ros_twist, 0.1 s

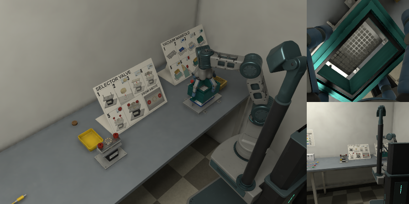R 496 -64 138, 4 -24 -97, -99 -15 0, 113, tips 0 -65 157, 97 0 156, 0 66 158, -97 0 156. Base. Camera -357 909 1131, 61 -43 -67, -57 -82 1

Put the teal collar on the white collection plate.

twist: {linear: {x: -0.004, y: 0.003, z: -0.065}, angular: {x: 0.00, y: 0.00, z: 0.00}}
gripper: {position: 0.098}
thumb: {thumb_x: 0.000, thumb_y: 0.000, thumb_z: 0.000}
index: {index_x: 0.000, index_y: 0.000, index_z: 0.000}
middle: {middle_x: 0.000, middle_y: 0.000, middle_z: 0.000}
ring: {ring_x: 0.000, ring_y: 0.000, ring_z: 0.000}
cmd_vel: {linear: {x: 0.000, y: 0.000}, angular: {z: 0.00}}
